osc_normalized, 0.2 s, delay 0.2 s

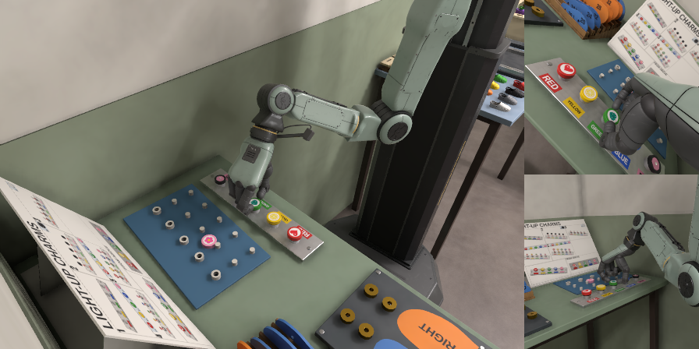R 521 -171 848, 2 0 -100, 99 17 2, 15, tips 22 32 128, 23 80 130, 8 52 86, -13 48 76. Camera 1038 282 1535, -58 -48 -65, -65 76 1

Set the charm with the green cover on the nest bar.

[0.000, 0.000, 0.000, 0.000, 0.000, 0.000, 1.00, 0.000, 0.000, 0.000, 0.000, 0.000, 0.000, 0.000, 0.002, -0.014, 0.000, 0.007, -0.017]
